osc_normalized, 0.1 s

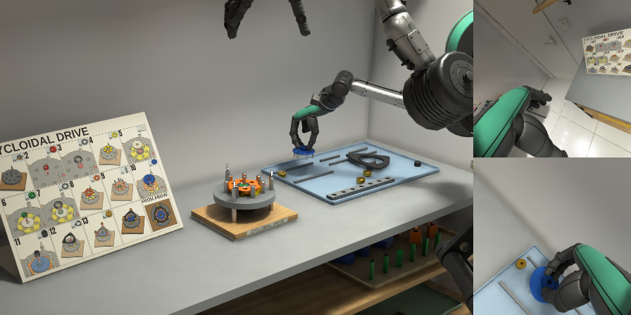R 379 -605 898, 1 -1 -100, 76 -65 2, 17, tips 15 30 124, 24 62 125, 6 62 125, -10 43 56, -22 42 51. L 540 188 1366, 0 1 -100, -100 0 0, 96, tips 15 12 123, 21 -106 124, 4 -106 125, -13 -107 122, -28 -104 102. Base. Camera 624 1385 1572, -2 -94 -34, -100 3 0

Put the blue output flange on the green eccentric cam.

[0.074, 0.121, 0.034, -0.004, 0.000, -0.013, 0.96, 0.000, 0.000, 0.000, 0.000, 0.000, 0.000, 0.000, 0.000, 0.000, 0.000, 0.000, 0.000, 0.000, 0.000, 0.000, 0.000, 0.000, 0.000, 0.000, 0.000, 0.000, -1.00, 0.000, 0.000, 0.000, 0.000, 0.000, 0.000, 0.000, 0.000, 0.000, 0.000, 0.000, 0.000, 0.000, 0.000, 0.000, 0.000, 0.000, 0.000]
